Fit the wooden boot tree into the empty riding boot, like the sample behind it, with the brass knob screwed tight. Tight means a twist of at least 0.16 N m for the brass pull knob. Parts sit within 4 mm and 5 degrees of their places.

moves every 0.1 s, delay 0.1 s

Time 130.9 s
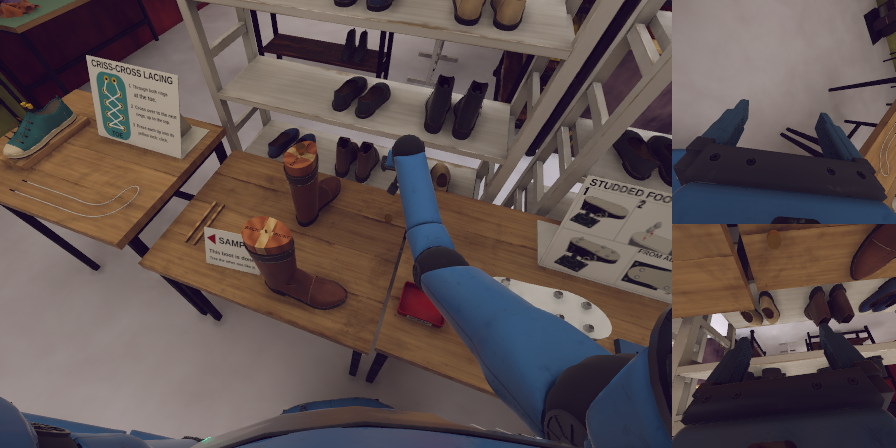C554 R552678427514582555403500524094e548633314 L333679260443582509464465587094e440659241 E494554

hold
hold
hold
hold
hold
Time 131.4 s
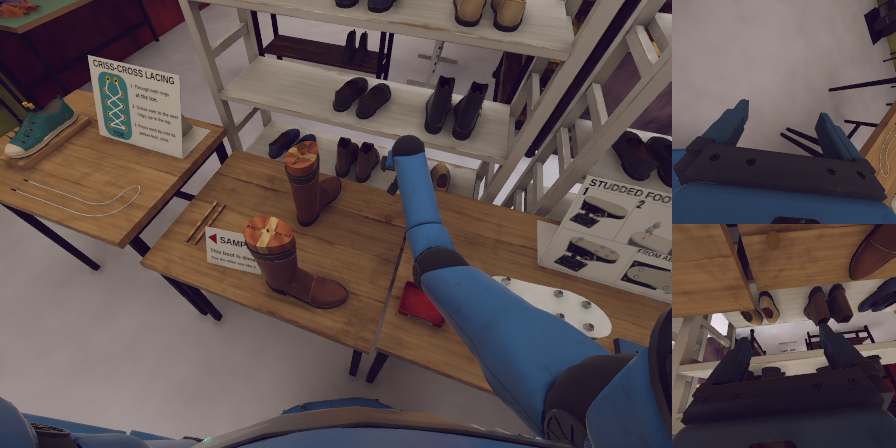C554 R552677427514582556403500525094e548633315 L333679260443582510464465587094e440659241 E494554

hold
hold
R500502500 L500502500
R501508500e500508500 L501507500e500508500
R501514500e500516500 L501513500e500515500
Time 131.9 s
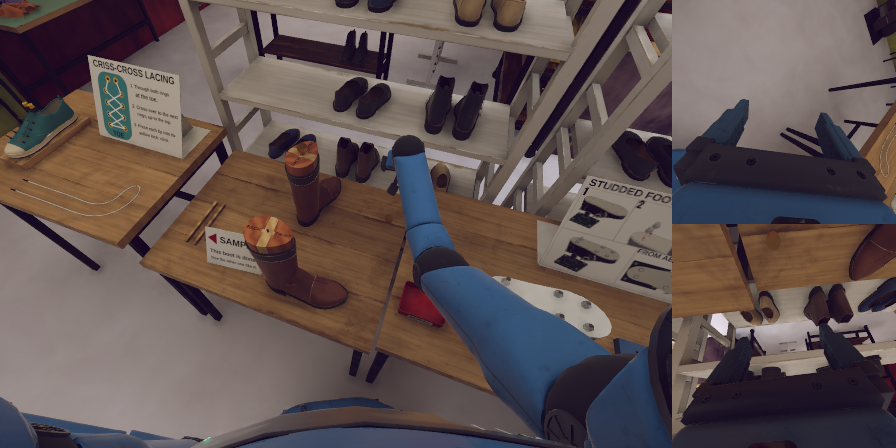C554 R552678428514582556403500524094e549634315 L333679260443582510464465587094e441660242 E494554

R500519500e500520500 L500518500e500520500
R499522500e500520500 L499523500e501520500
R499525500e500520500 L500526500e502520500
R500522500e500520500 L500523500e501520500
R501519500e500520500 L500519500e500520500
